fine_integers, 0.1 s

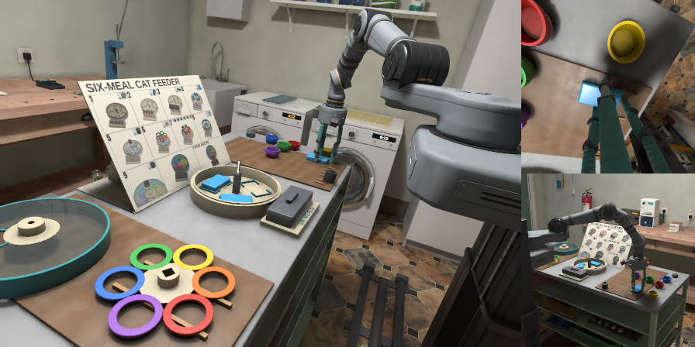R 411 -472 29, 0 0 -100, -49 -87 0, 56. Base. Camera 212 685 409, 33 -86 -39, -90 -41 13
41082,-47236,2881,-30368,7905,-16,5615,0,0,0

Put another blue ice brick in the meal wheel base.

41080,-47218,2878,-30363,7905,-13,5057,0,-18,0
